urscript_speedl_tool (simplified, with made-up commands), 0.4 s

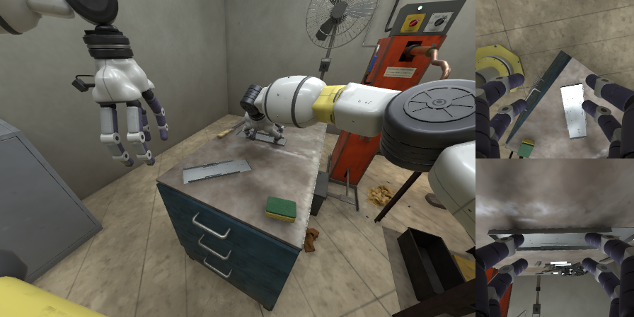R 159 416 847, 29 73 62, -90 -1 43, 119, tips 29 -72 234, 29 72 234, -29 72 234, -29 -72 234. L -288 258 438, 0 100 0, -10 0 99, 120, tips 29 73 235, 29 -73 235, -29 -73 235, -29 73 235. Camera 459, 0 58 82, 100 0 0

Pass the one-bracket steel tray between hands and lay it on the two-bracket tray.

right: speedl(in_tool([0.091, -0.023, -0.078, 0.00, 0.01, -0.01]), a=5)
right: rq_move(105)
right: set_thumb([0.000, 0.000, 0.000])
right: set_index([0.000, 0.000, 0.000])
right: set_middle([0.000, 0.000, 0.000])
right: set_ring([0.000, 0.000, 0.000])
left: speedl(in_tool([-0.001, 0.000, 0.001, 0.00, 0.00, 0.00]), a=5)
left: rq_move(103)
left: set_thumb([0.000, 0.000, 0.000])
left: set_index([0.000, 0.000, 0.000])
left: set_middle([0.000, 0.000, 0.000])
left: set_ring([0.000, 0.000, 0.000])
